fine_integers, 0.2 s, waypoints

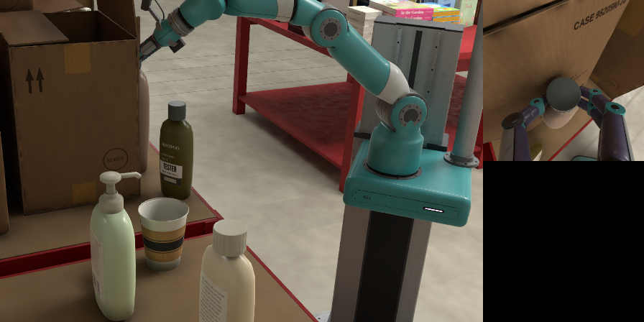R 323 -584 270, 12 -75 -65, -99 -15 0, 36, tips 0 -26 122, 10 26 123, -10 24 122. Camera 1626 75 674, -87 -26 -41, -31 95 5
32332,-58443,26986,18593,-15925,8526,3598,0,-2561,12219,967,2551,12269,-967,2405,12224

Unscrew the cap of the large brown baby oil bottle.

32624,-58565,26980,18561,-15898,8584,2081,0,-26,11276,967,525,11700,-967,609,11718
